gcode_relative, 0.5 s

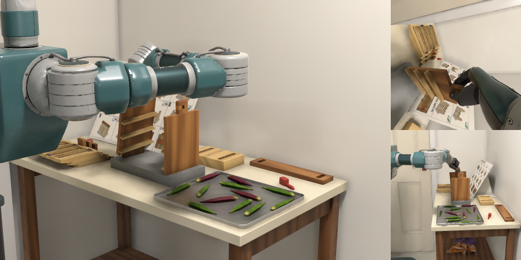R 547 181 996, 67 18 -72, -12 98 13, 6, tips 18 40 125, 21 62 125, 4 59 124, -10 40 66, -22 39 59. Base. Camera -612 -1093 1342, 72 65 -25, 67 -74 0

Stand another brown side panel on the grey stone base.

G91 G1 X9.2 Y35.4 Z-5.0 A-10.6 B3.3 C0.3 S0.0
